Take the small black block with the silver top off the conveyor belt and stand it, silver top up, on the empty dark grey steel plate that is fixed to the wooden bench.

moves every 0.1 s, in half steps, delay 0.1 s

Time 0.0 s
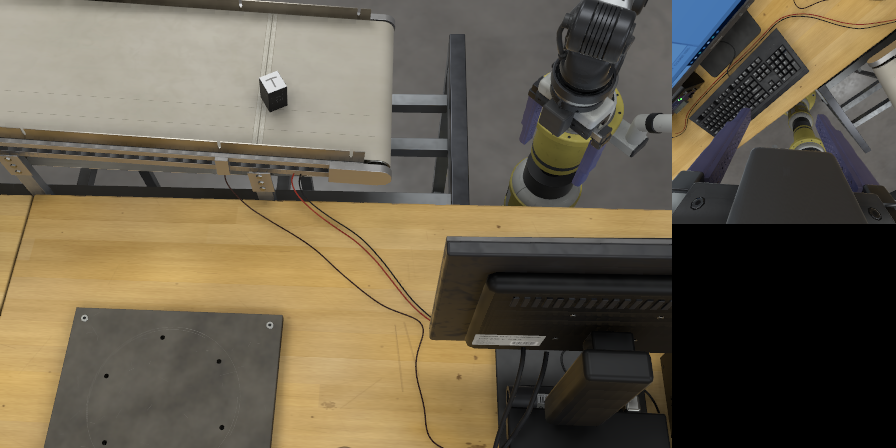C562 R558710383500600500434500575080e589661447

hold
R490502510499500501500
R475508526496502507500
R456512541493504513500
R442516556492504514500
R434518564490504516500
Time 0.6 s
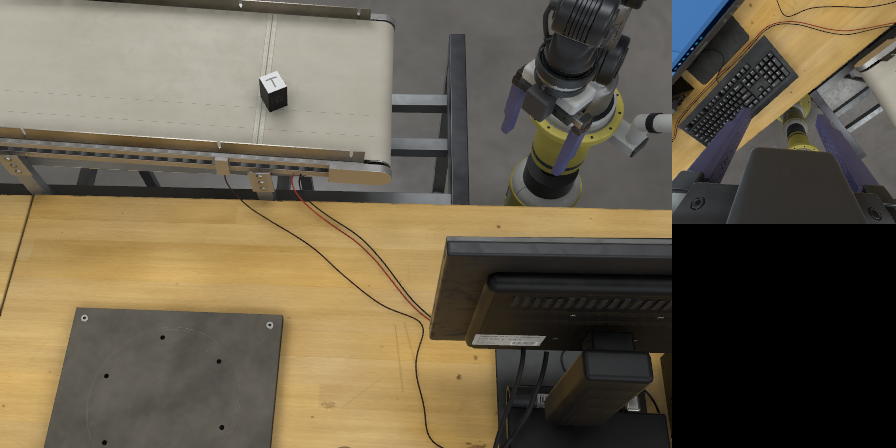C562 R549712392492600495435499576080e592660456

R430518566490504518500
R428518567489504520500
R427520568489506520500
R427520568490506518500
R428520567490504518500
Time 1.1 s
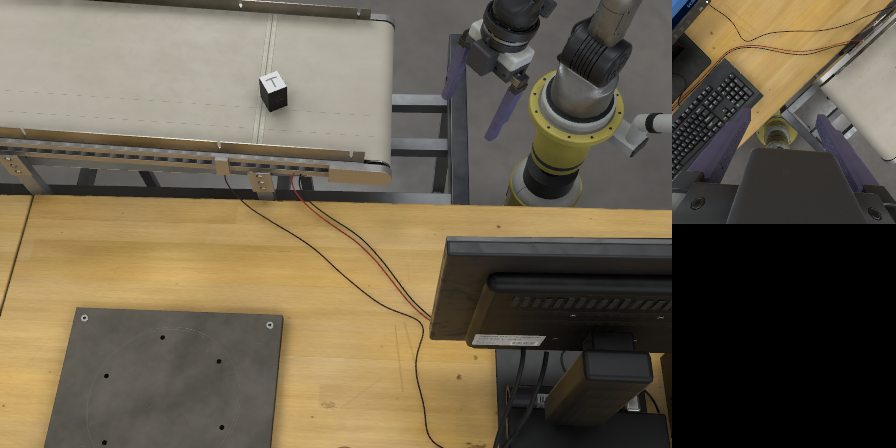C562 R529718410475596485439497579080e600661466

R427520566489504520500
R426522564489506520500
R426522564490506518500
R424522563490506518500
R423522561489506520500
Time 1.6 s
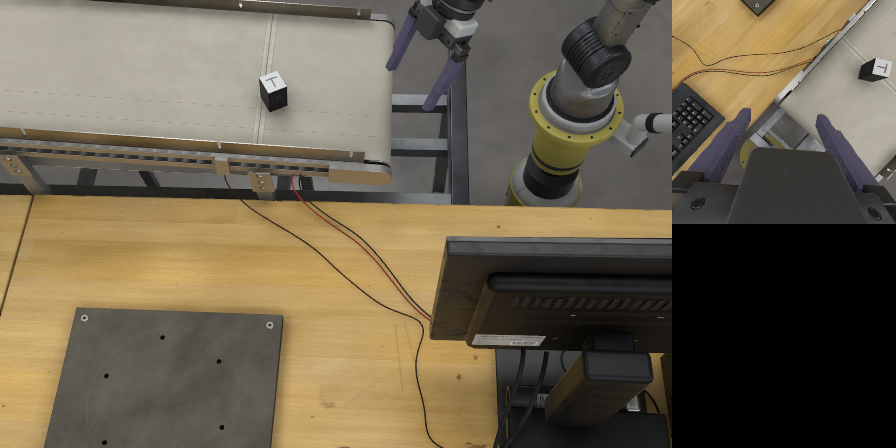C562 R508724428459588477444495583080e603661465

R421524560489506520500
R421526557490504518500
R421528554490504518500
R418530552490506518500
R416534549489506520500
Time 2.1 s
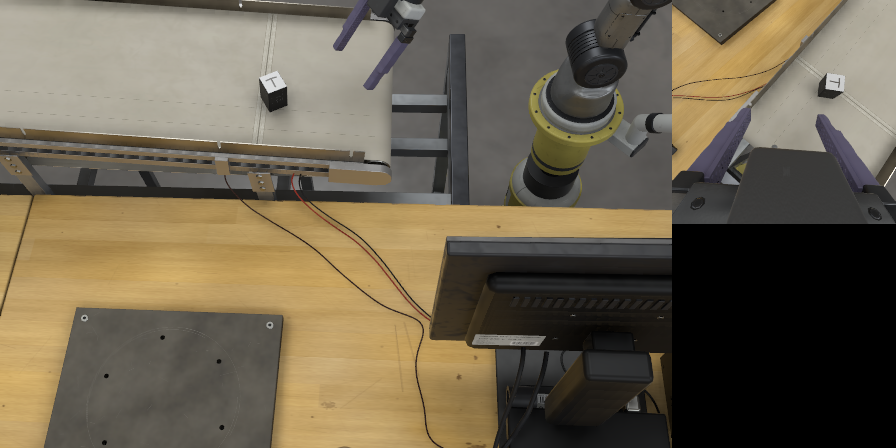C562 R486731444443577470449495586080e592662463

R418538540490506518500
R420538530490506518500
R431534516492504517500
R448530502493504513500
R469520495
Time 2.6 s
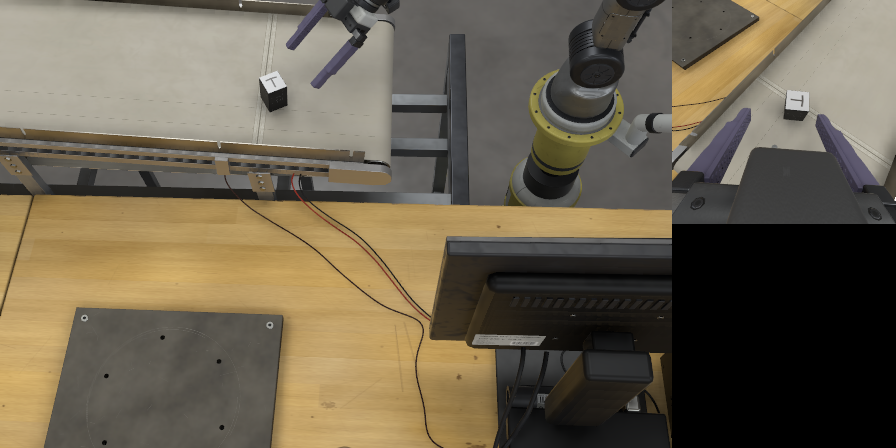C562 R467741451431564467453495588080e575668465

R487510496
hold
R500500497499500501500
hold
hold
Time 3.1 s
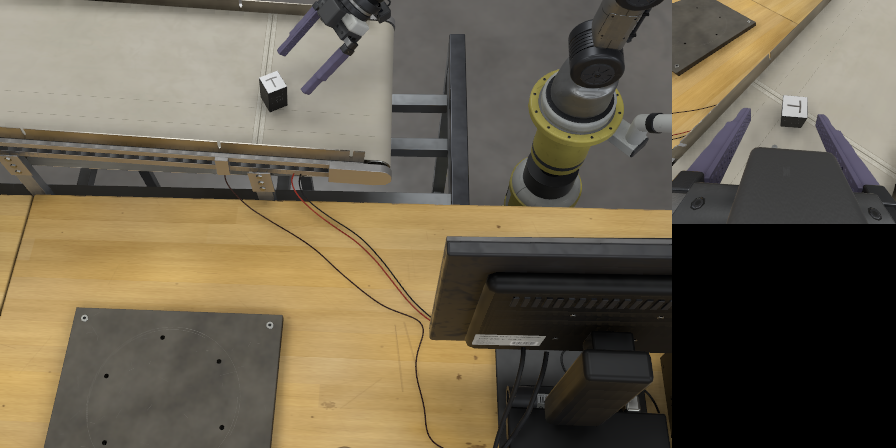C562 R465743450430563466453495588080e573669465

R497498500
R483496503
R470502504
R463528500501500501500
R460554497
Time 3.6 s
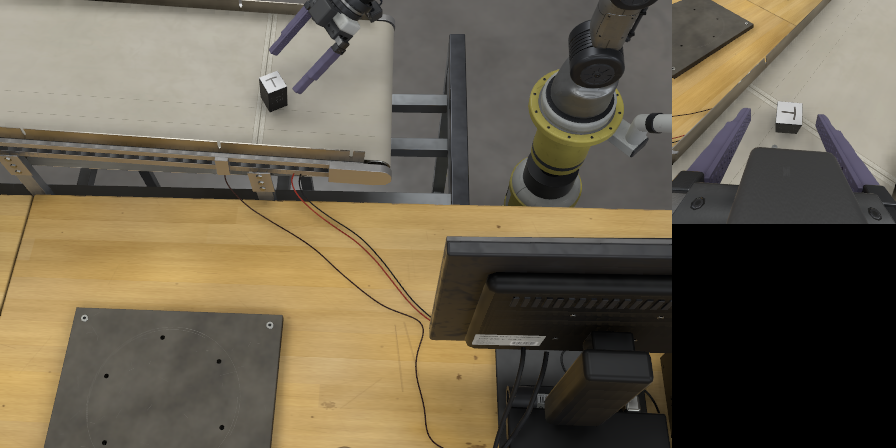C562 R460745451430563467453495588080e568671465

R466558495
R472548492
R476536493
R483522494
R490510496
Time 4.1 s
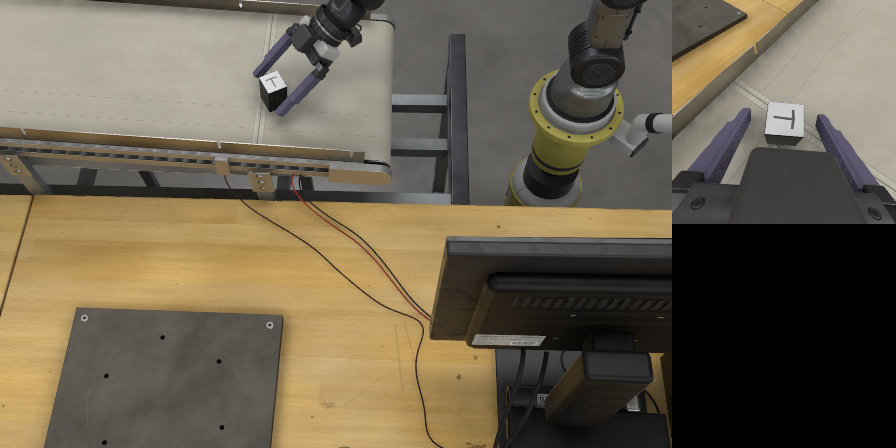C562 R452757449430563467454495588080e558678465

hold
R500500500
hold
R500500500500500500460
R500498500500500500460
R500500500500500500460
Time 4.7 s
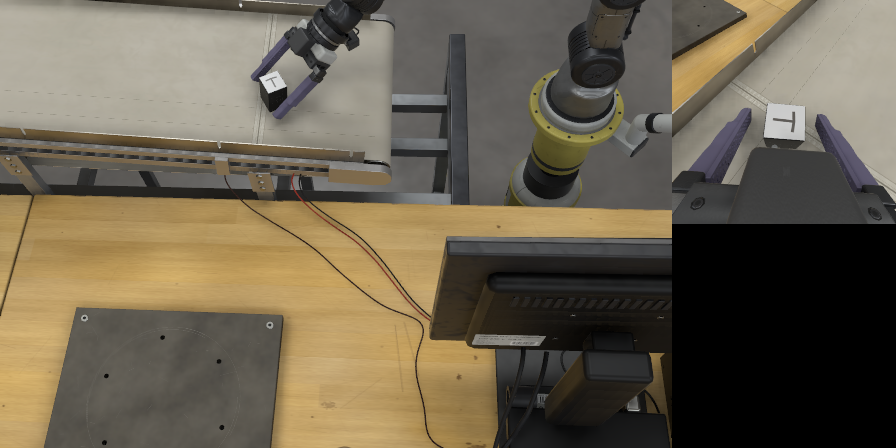C562 R451757449430563467454495588064e557678465

R500500500500500500460
R500500500500500500460
R500500500500500500490
R500498500500500500490
R500498500500500500490
hold
R500500500
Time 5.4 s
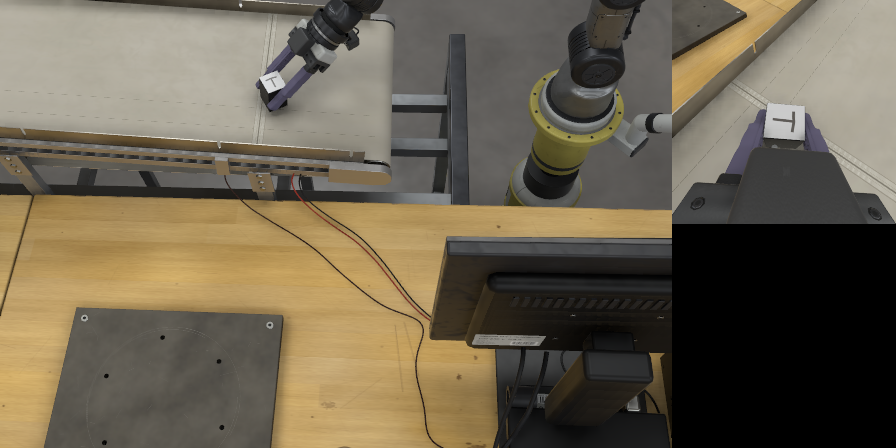C562 R451757449430563467453495588038e557678465

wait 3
R501478499
R500454494
R497438475
R494436452499498499500
R490450428500496497500
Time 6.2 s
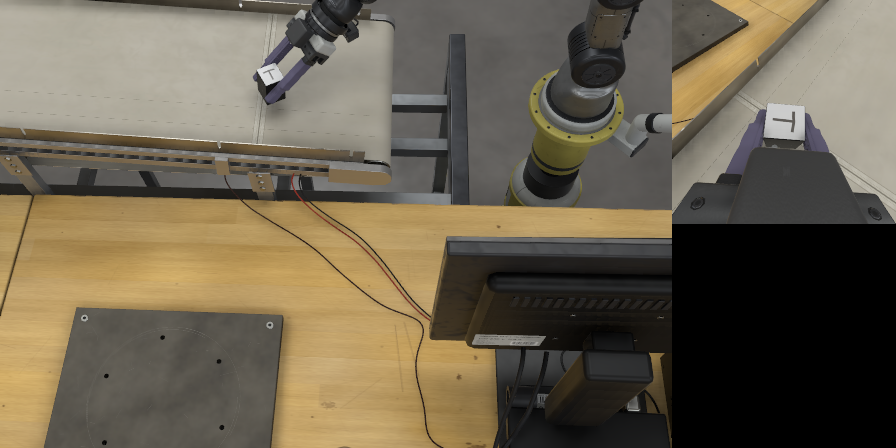C562 R451746445430563467453495588038e560673463

R488468410500496497500
R485484401499496499500
R485496398499496499500
R486504397500496497500
R486508397500494497500
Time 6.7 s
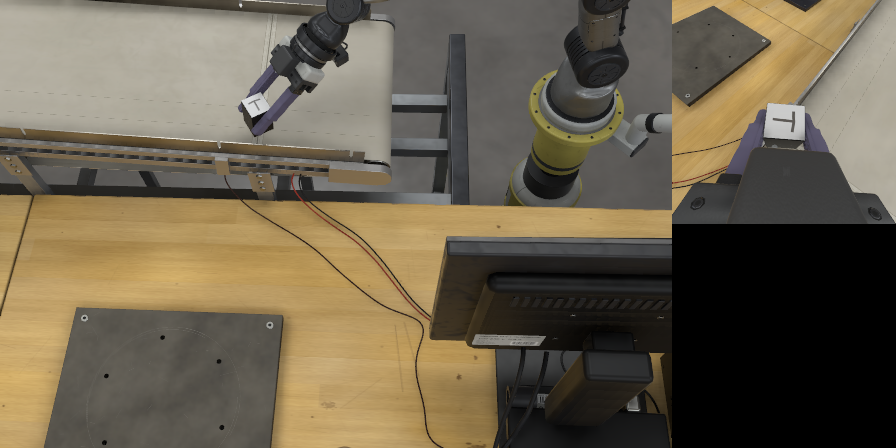C562 R448741419433565464450496586038e555672453

R485514398
R486518400499496499500
R486520400499494499500
R486522400500494497500
R485526401500496497500
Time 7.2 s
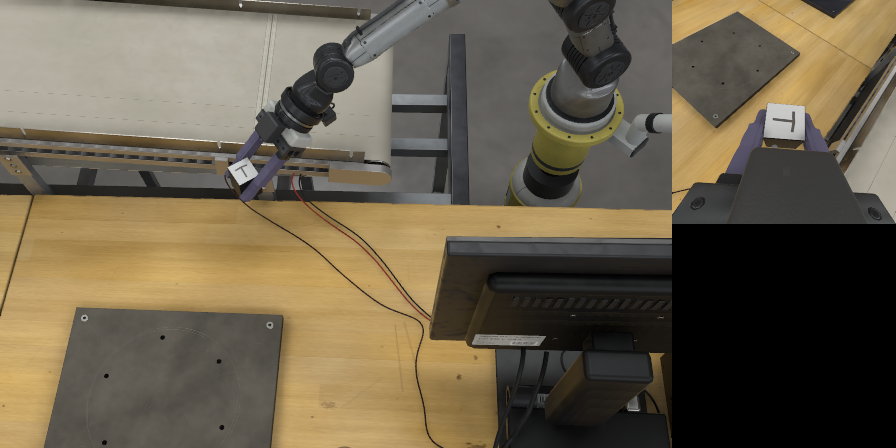C562 R444746390436566461445497584038e545679440

R485528401499496499500
R486532403499496499500
R485534404500496497500
R484538405500496497500
R485540407499496499500
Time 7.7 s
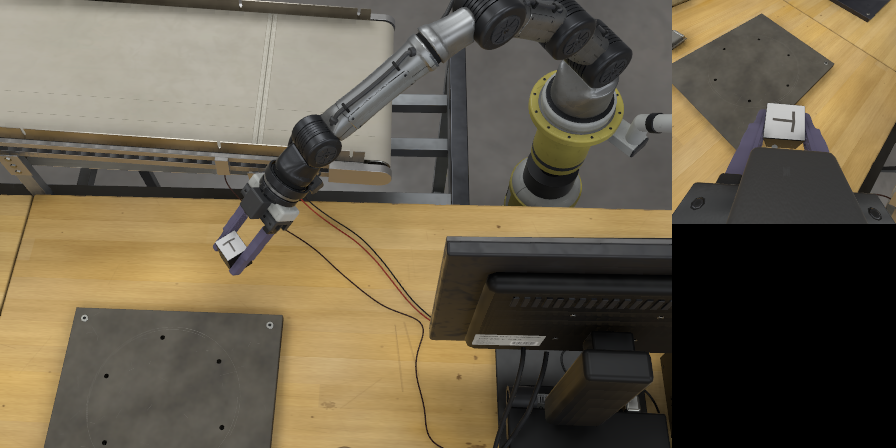C562 R439755363440569459442498582038e536694424

R485546410499494499500
R484550414499494499500
R485556424499496499500
R487556436499496499500
R487550456499498499500
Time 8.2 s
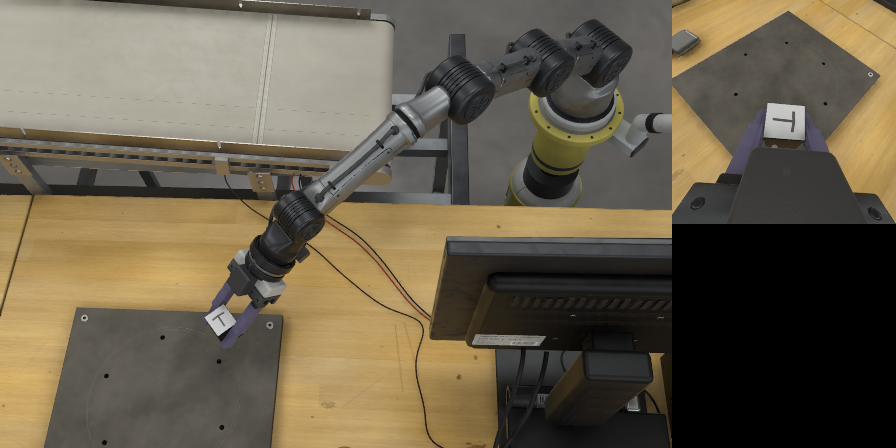C562 R435769340443570456439499579038e528718410

R490542476
R496522490
hold
R500498500
hold
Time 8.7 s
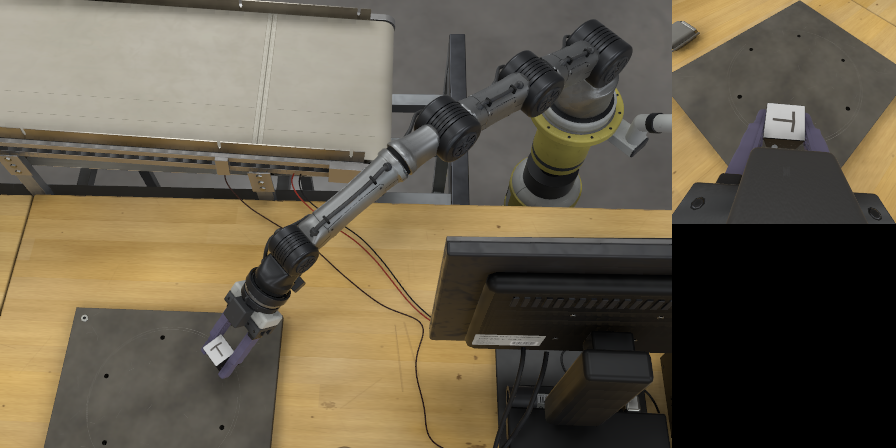C562 R434777335444570456438500579038e526725408

R499502501
R499514501
R500526500
R500532500
R500528500
R500520500
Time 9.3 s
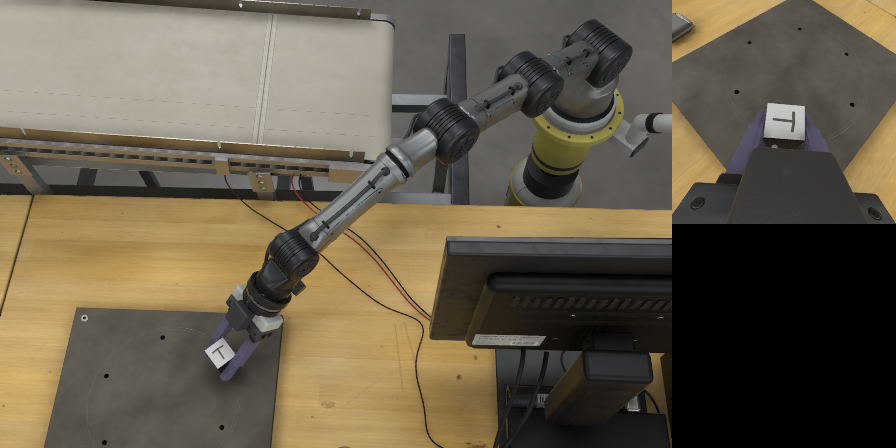C562 R434783335444570456438500579038e526728407

R500514500
hold
hold
R501508501501500499540
R501506501501500499540
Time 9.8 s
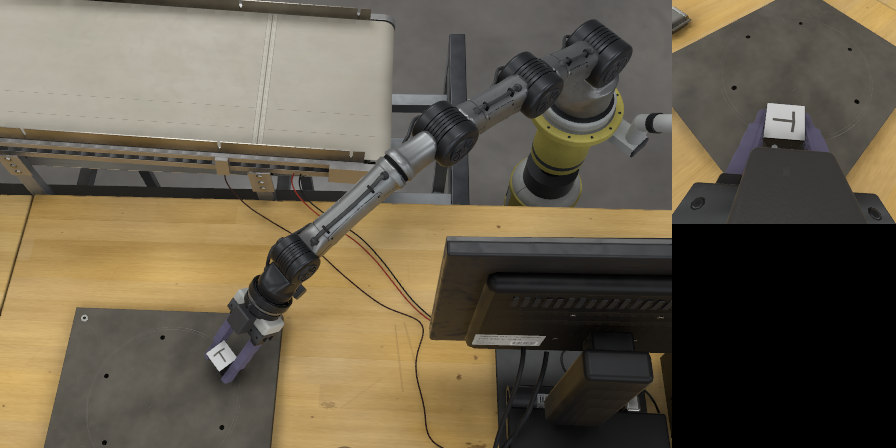C562 R433784335443569456438500579038e526728407

R500506500501500499539
hold
hold
hold
R506490503
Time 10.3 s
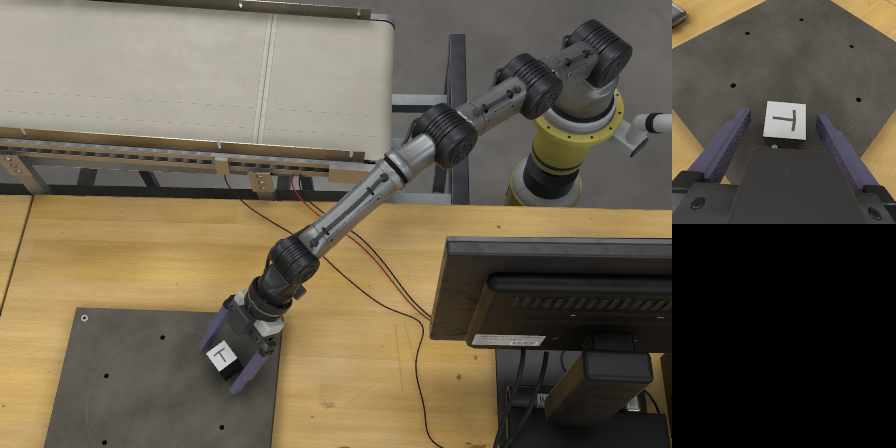C562 R433785335444570456438500579080e525729407

R514474511
R524456518
R531442525
R536432527
R536428527
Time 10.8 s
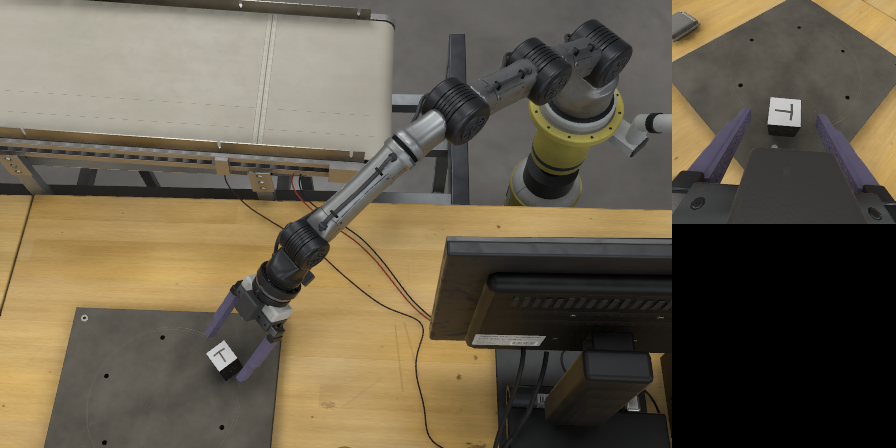C562 R439774340443570456438500579080e531710412

R530436524
R521448518
R514468511
hold
hold
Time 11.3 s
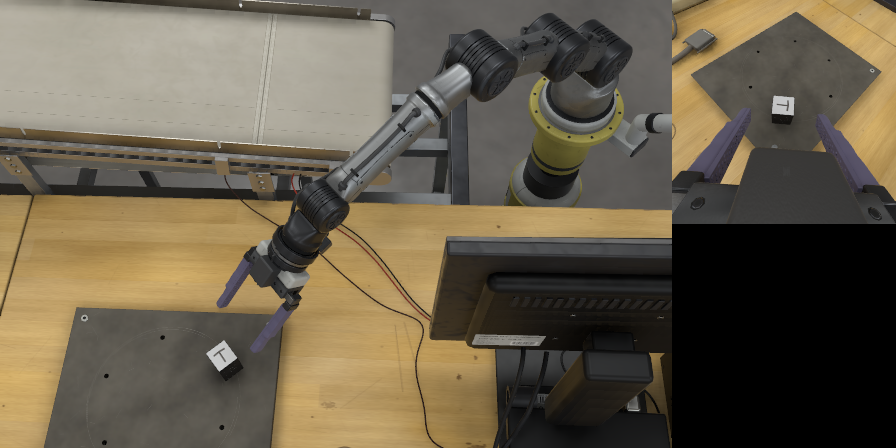C562 R446760345444570456438500579080e537699416

hold
R500498500
hold
hold
hold
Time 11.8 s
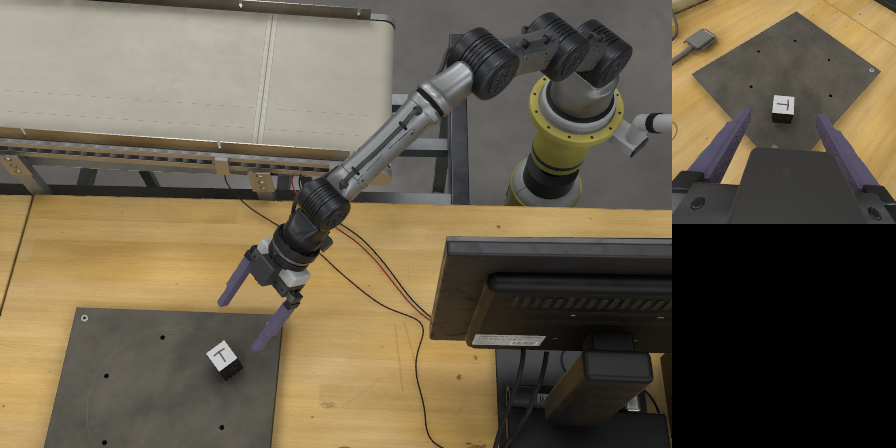C562 R446760344444570456438500579080e537699416

hold
hold
hold
hold
hold
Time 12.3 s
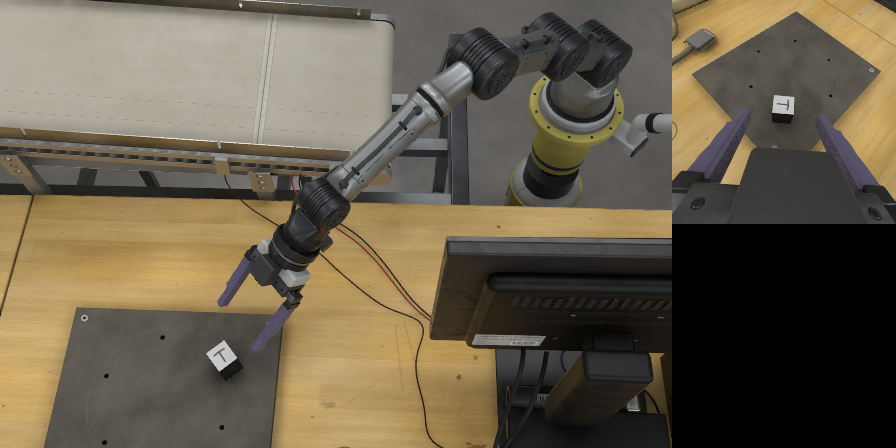C562 R446760344444570456438500579080e537699416

hold
hold
hold
hold
hold
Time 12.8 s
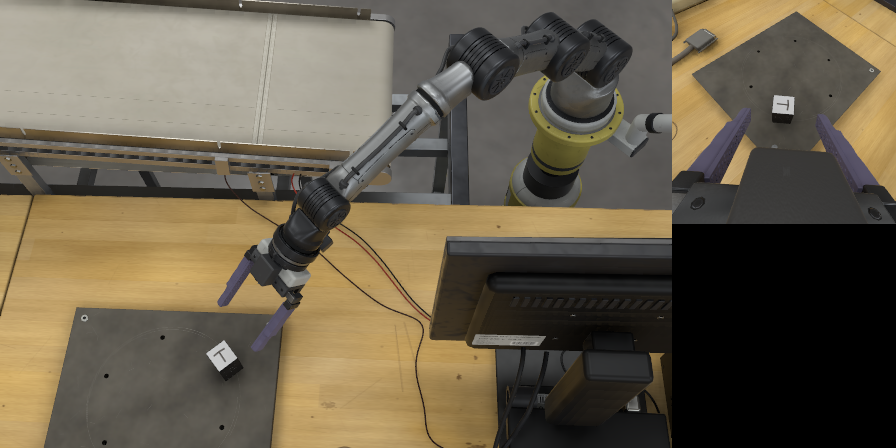C562 R446760344444570456438500579080e537699416

done
